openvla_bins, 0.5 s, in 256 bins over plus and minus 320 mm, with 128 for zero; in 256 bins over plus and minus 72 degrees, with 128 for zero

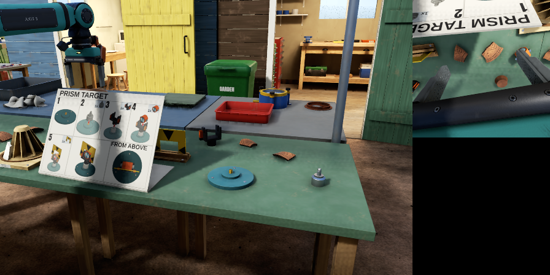R -428 -197 1162, 1 94 34, -98 -5 18, 110. Base. Camera 484, -1 -94 -34

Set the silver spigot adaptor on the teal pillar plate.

138 124 77 128 128 128 255 128 128 128
